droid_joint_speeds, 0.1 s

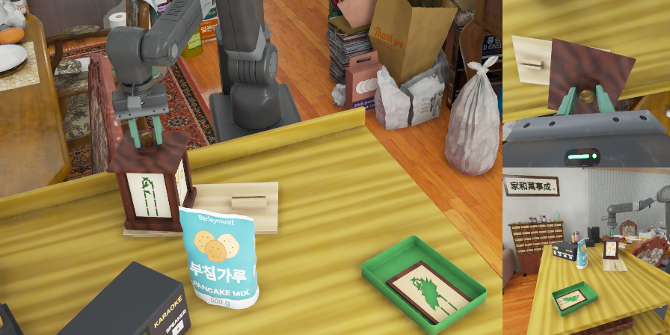R joints 27 31 65 0 85 152, 493 -287 1089, 0 0 -100, 2 -100 0, 36. Torso joints 414. Camera 1731 -189 1906, -80 8 -60, 15 99 -8

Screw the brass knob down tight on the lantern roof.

[0.00, -0.01, 0.02, -0.02, -0.01, -2.22, 0.67, 0.000]
